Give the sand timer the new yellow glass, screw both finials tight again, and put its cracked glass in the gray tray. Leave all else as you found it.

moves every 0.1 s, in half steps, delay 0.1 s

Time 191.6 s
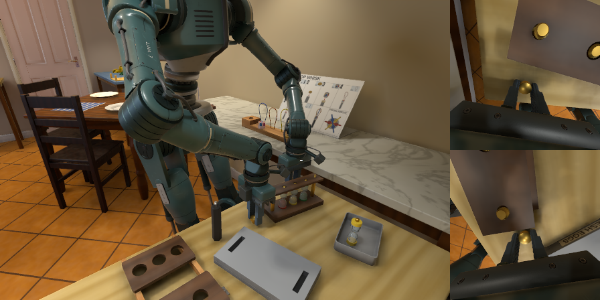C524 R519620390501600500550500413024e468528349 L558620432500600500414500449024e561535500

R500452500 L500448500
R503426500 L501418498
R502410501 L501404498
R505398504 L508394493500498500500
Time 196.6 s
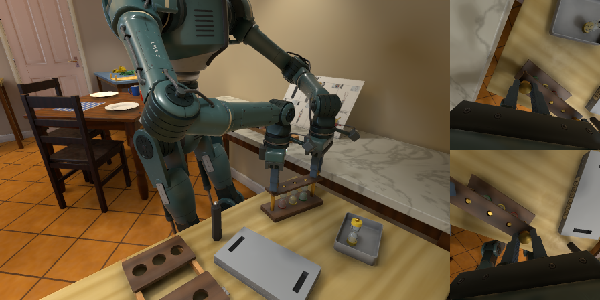C524 R533597399500600499451499413024e474530353 L570597415500600499425500434024e566526489

R498504503501612498500 L500504500502612501500
R495504504501612498500 L500504500502612501500
R495504504501612498500 L500504500502612501500
R495504504501614498500 L500504500502612501500
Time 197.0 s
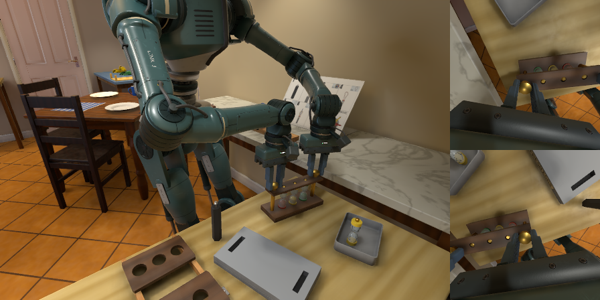C524 R533597398500600499403499475024e470537358 L570597415500600500400500509024e569522487

R495504504503612500500e480528523 L499504502500612500500
R495504504503606500500 L499504502502606501500
R495504504501568498500 L499504502502568501500
R495504504501528498514 L499504502502528501514
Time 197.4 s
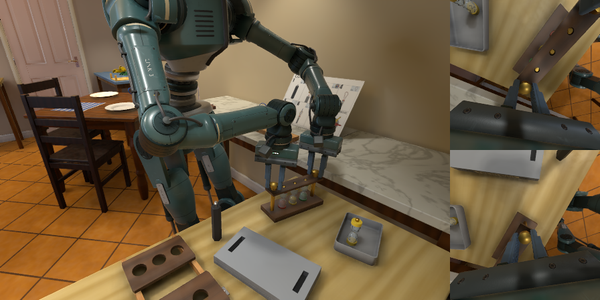C524 R533597398499600499409500542024e468542363 L570597415500600499428501569024e571518487

L499504502502508501500
L500504500
R501500498500488500500 L500500500500488500500
R501500498500474500500 L500500500500472500500
